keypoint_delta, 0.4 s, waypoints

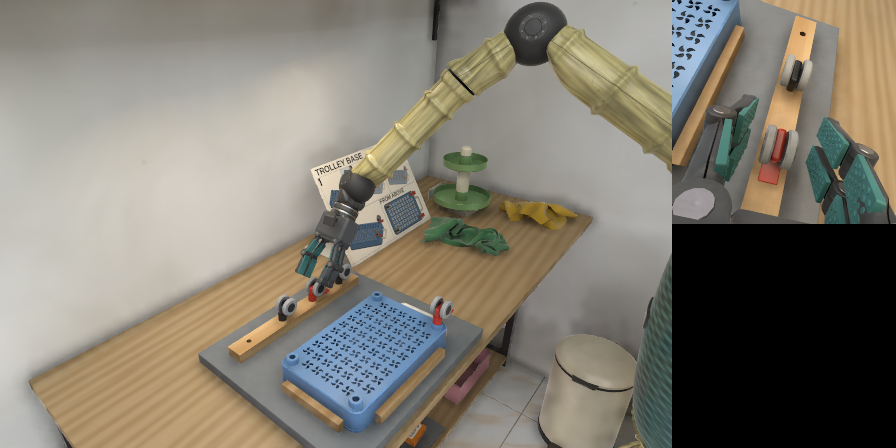R -59 579 906, -44 75 -50, -75 0 66, 58. Camera 691, -1 44 90, 100 2 0

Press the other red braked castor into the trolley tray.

R500532501493499505505498494
